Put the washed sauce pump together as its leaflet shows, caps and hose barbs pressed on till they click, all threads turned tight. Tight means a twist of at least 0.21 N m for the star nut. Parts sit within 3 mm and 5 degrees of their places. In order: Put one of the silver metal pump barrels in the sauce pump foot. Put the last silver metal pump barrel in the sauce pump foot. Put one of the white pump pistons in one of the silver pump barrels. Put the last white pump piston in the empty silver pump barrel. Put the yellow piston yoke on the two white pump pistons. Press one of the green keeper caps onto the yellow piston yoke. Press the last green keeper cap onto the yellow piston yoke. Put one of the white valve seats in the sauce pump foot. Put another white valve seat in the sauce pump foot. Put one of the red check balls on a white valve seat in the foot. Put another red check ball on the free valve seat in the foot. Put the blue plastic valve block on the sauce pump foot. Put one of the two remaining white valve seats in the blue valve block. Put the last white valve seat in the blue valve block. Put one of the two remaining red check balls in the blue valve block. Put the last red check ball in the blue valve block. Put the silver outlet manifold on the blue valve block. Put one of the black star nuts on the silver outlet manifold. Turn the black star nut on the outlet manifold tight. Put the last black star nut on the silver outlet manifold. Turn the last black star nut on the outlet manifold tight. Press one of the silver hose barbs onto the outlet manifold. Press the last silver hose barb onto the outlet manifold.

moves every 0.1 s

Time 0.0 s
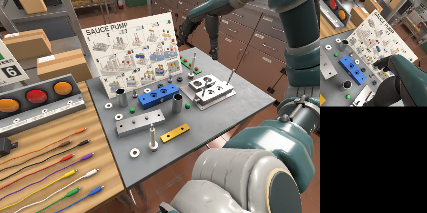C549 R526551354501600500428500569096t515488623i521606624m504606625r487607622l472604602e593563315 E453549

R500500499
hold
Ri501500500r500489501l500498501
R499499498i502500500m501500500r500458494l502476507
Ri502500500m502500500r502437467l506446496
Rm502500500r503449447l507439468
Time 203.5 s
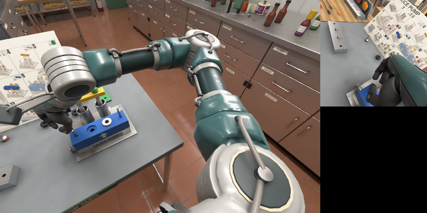C549 R430587308494599488409499540003t517534606i518560608m507544574r490540566l479539560e526551349 E453549

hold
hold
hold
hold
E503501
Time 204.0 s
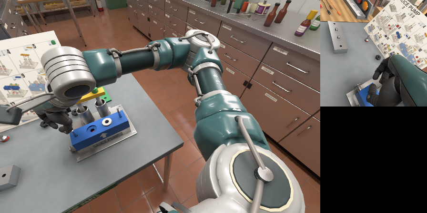C549 R430587308494599488409499540003t517534606i518560608m507544574r490540566l479539560e526551349 E453549

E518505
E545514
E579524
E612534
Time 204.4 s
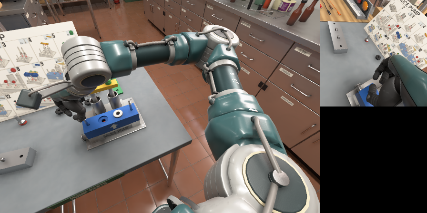C551 R441587318492599489415499553003t517534606i518560608m507544574r490540566l479539560e541551345 E461551

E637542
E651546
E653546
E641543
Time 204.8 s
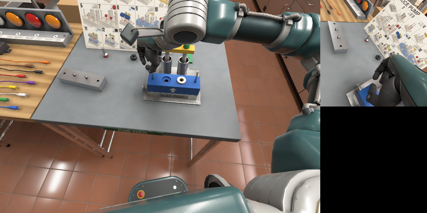C561 R496584338487599495458499591003t517534606i518560608m507544574r490540566l479539560e595548306 E494561

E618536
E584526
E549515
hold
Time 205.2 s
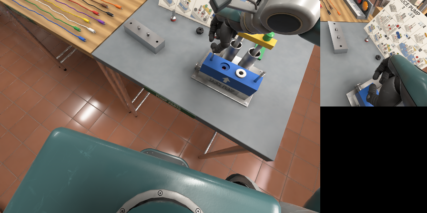C568 R536583334486599500496499600003t517534606i518560608m507544574r490540566l479539560e615547266 E517568

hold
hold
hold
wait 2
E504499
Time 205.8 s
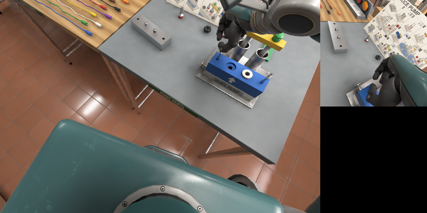C569 R541582332486599501501499600003t517534606i518560608m507544574r490540566l479539560e616547260 E520569

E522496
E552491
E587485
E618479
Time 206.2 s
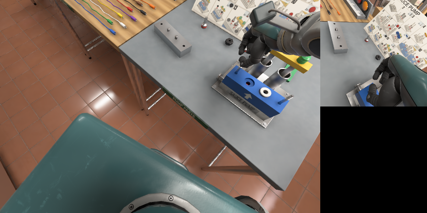C567 R559583320487599504523499597003t517534606i518560608m507544574r490540566l479539560e617547234 E533567

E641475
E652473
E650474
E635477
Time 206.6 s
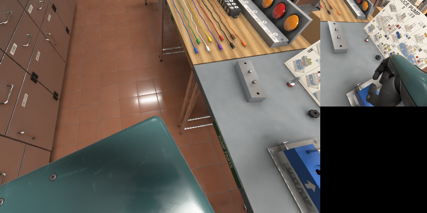C561 R592584276491599510569499572003t517534606i518560608m507544574r490540566l479539560e599548173 E563561

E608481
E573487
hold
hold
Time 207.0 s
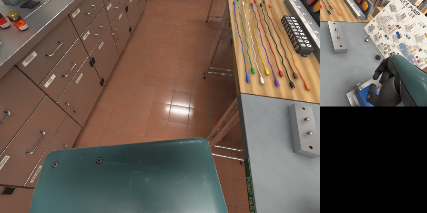C557 R600585237495599513591499541003t517534606i518560608m507544574r490540566l479539560e567549139 E585557

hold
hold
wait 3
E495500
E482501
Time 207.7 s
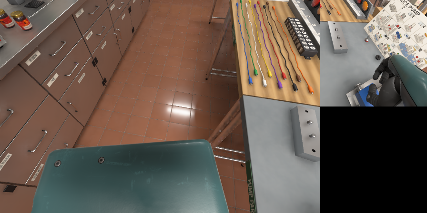C557 R600585237495599513591499541003t517534606i518560608m507544574r490540566l479539560e567549139 E585557

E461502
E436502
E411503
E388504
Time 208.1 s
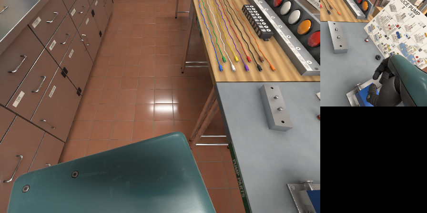C558 R598585257493599511581499558003t517534606i518560608m507544574r490540566l479539560e585549154 E574558

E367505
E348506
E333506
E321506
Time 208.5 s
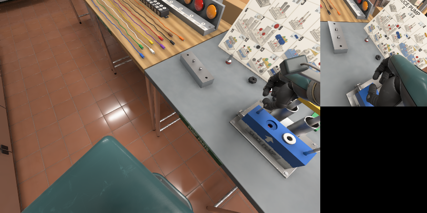C559 R563584315487599504527499596003t517534606i518560608m507544574r490540566l479539560e617549227 E535559

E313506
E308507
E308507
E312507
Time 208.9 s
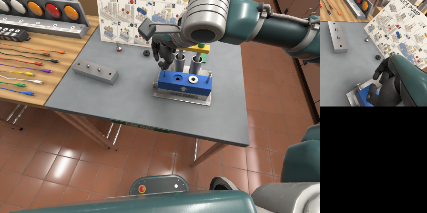C561 R488584338488599494451499587003t517534606i518560608m507544574r490540566l479539560e589548314 E490561

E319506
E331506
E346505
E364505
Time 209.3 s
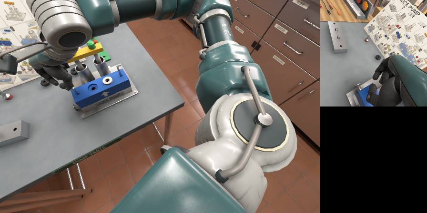C562 R426584308495599487406499535003t517534606i518560608m507544574r490540566l479539560e519548354 E450562

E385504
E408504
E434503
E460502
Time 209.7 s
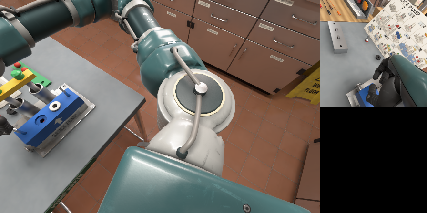C563 R406584278499599486400499500003t517534606i518560608m507544574r490540566l479539560e477548354 E429563

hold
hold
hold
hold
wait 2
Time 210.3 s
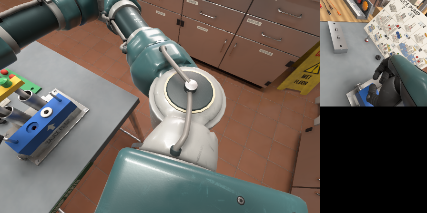C563 R403584272500599486400499493003t517534606i518560608m507544574r490540566l479539560e469548352 E425563

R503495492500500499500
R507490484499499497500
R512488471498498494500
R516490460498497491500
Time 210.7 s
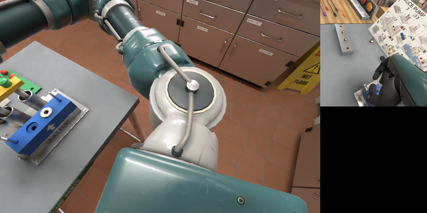C563 R407580264506599484400505492003t517534606i518560608m507544574r490540566l479539560e464546350 E425563

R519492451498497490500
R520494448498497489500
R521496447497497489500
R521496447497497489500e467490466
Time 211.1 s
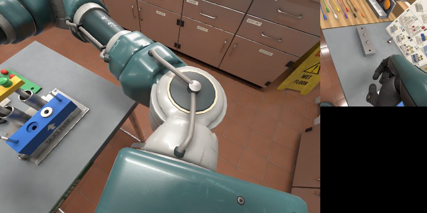C563 R415578244521596482403519487003t517534606i518560608m507544574r490540566l479539560e449542338 E425563

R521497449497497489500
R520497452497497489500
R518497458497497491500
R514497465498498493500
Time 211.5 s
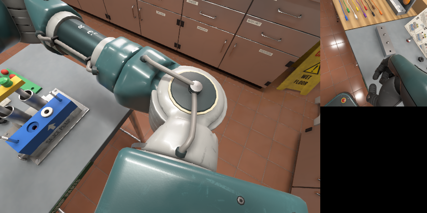C563 R423577226535592480407532483003t517534606i518560608m507544574r490540566l479539560e438539324 E425563

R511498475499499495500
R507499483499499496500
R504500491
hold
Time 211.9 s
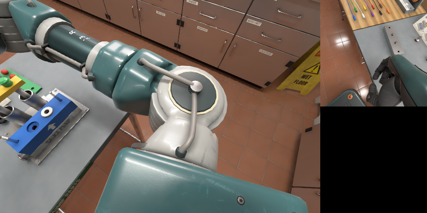C563 R426577220539590479408536481003t517534606i518560608m507544574r490540566l479539560e434539318 E425563

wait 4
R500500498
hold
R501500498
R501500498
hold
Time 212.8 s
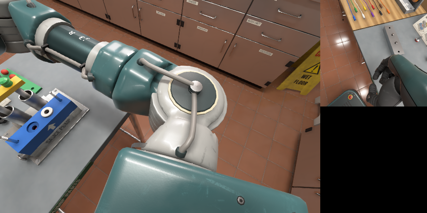C563 R425577220539590479408536481003t517534606i518560608m507544574r490540566l479539560e434539317 E425563

hold
B500502500
B500508498
B501518496
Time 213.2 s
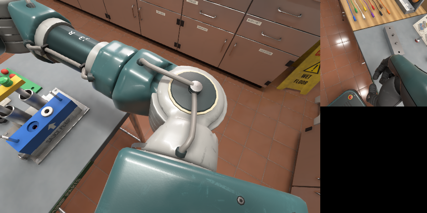C563 R425577220539590479408536481003t517534606i518560608m507544574r490540566l479539560e434539317 E425563

B501529493
B501538491
B501546489
B502553487
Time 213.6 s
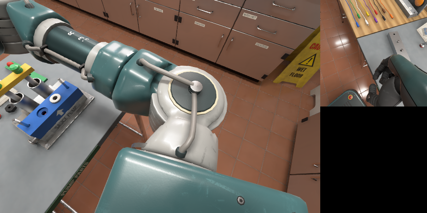C563 R425577219539590479408536481003t517534606i518560608m507544574r490540566l479539560e434539318 E425563

B503560486
B503565485
B503569484
B503571483
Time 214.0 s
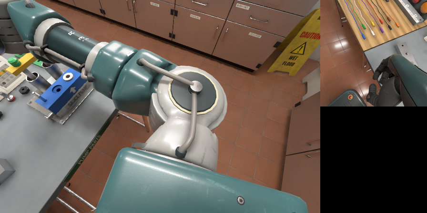C563 R425577220539590479408536481003t517534606i518560608m507544574r490540566l479539560e434539320 E425563

B503571483
B503571483
B503569483
B503566484
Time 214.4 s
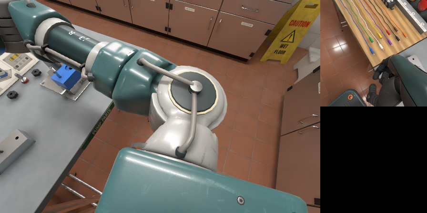C563 R425577220539590479408536481003t517534606i518560608m507544574r490540566l479539560e434539317 E425563

B503561486
B502555487
B502548488
B501540490
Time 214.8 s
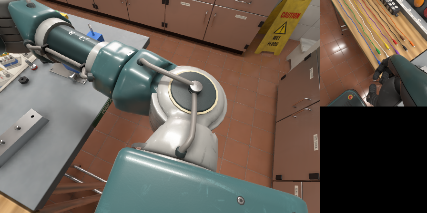C563 R425577220539590479408536481003t517534606i518560608m507544574r490540566l479539560e434539320 E425563

B501531493
B501522495
B501512497
B500504497
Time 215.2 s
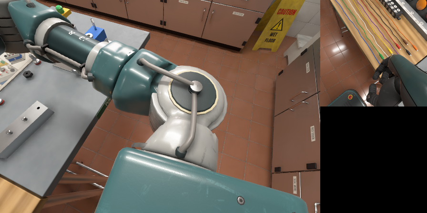C563 R425577220539590479408536481003t517534606i518560608m507544574r490540566l479539560e434539318 E425563

B499500495
B497500489
B496502482
B495504475
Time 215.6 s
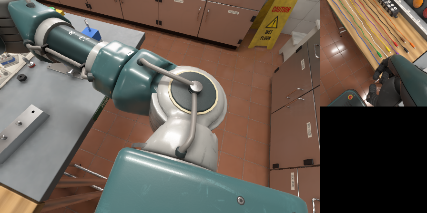C563 R425577220539590479408536481003t517534606i518560608m507544574r490540566l479539560e433539317 E425563

B495505469
B493505463
B492505457
B491506451
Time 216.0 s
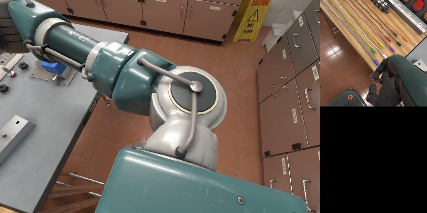C563 R425577220539590479408536481003t517534606i518560608m507544574r490540566l479539560e434539317 E425563

B490507445
B489508440
B489509436
B488509432
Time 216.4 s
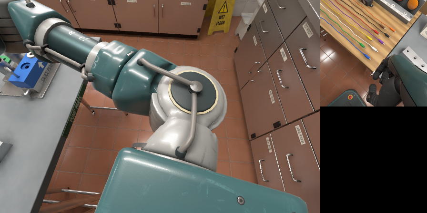C563 R425577220539590479408536481003t517534606i518560608m507544574r490540566l479539560e431539316 E425563

B487509428
B486510423
B486511420
B485511417
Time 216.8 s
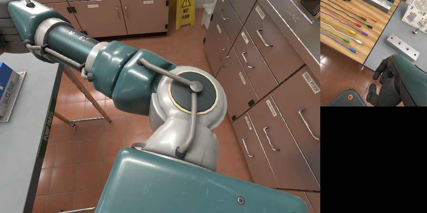C563 R425577220539590479408536481003t517534606i518560608m507544574r490540566l479539560e431539315 E425563

B485511415
B484511412
B484512410
B484512409
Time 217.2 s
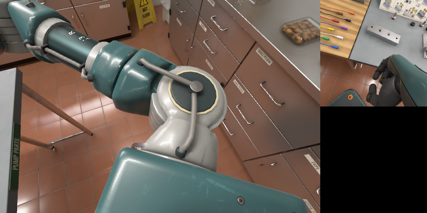C563 R425577220539590479408536481003t517534606i518560608m507544574r490540566l479539560e431539315 E425563

B484512408
B484512408
B484512408
B484513409
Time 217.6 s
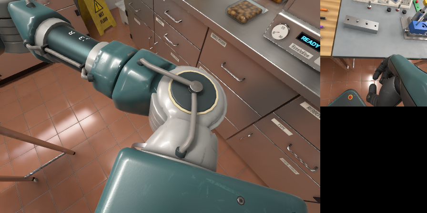C563 R425577220539590479408536481003t517534606i518560608m507544574r490540566l479539560e430539315 E425563

B484512410
B484512411
B484511413
B485511415
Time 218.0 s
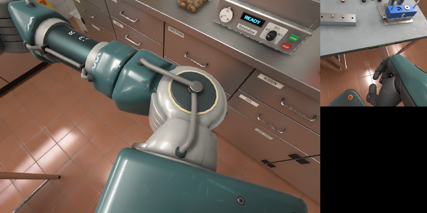C563 R425577220539590479408536481003t517534606i518560608m507544574r490540566l479539560e431539315 E425563

B485511418
B486511421
B486510425
B488509429
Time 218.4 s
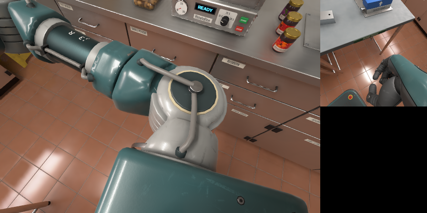C563 R425577220539590479408536481003t517534606i518560608m507544574r490540566l479539560e431539316 E425563

B488508434
B489508438
B489507443
B491507448
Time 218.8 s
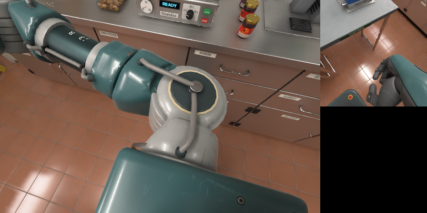C563 R425577220539590479408536481003t517534606i518560608m507544574r490540566l479539560e434539317 E425563

B492506454
B493505460
B493504466
B495503472
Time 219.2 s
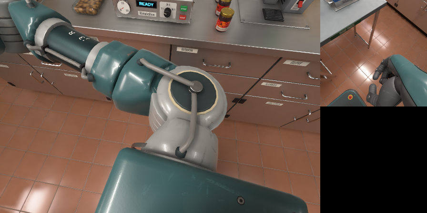C563 R425577220539590479408536481003t517534606i518560608m507544574r490540566l479539560e433539317 E425563

B496503478
B497502485
B498501491
hold
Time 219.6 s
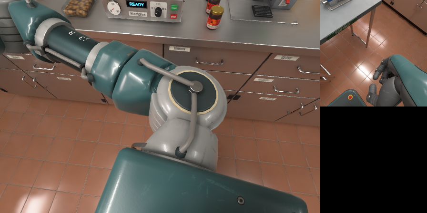C563 R425577220539590479408536481003t517534606i518560608m507544574r490540566l479539560e434539317 E425563

hold
hold
hold
E501499
E512497
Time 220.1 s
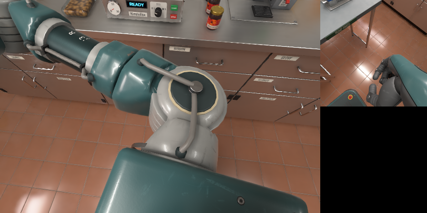C563 R425577220539590479408536482003t517534606i518560608m507544574r490540566l479539560e434539317 E426563

E536492
E569486
E603479
E631473
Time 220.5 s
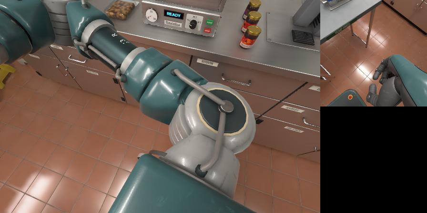C561 R423577235534590471407536501003t517534606i518560608m507544574r490540566l479539560e452540329 E438560

E649469
E656467
E649469
E631473
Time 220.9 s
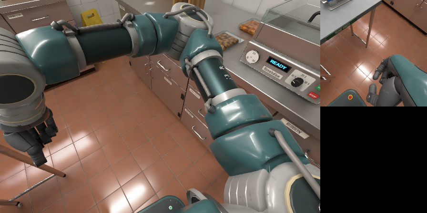C552 R439579282508590456429536561003t517534606i518560608m507544574r490540566l479539560e521542335 E477552

E602479
E566486
hold
hold
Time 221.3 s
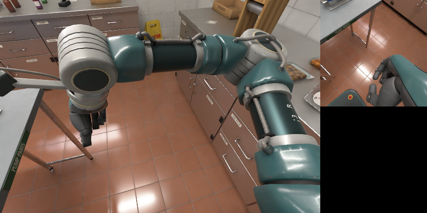C549 R455580295495590456448536578003t517534606i518560608m507544574r490540566l479539560e548543324 E493549

hold
hold
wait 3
B500499502
B501498507
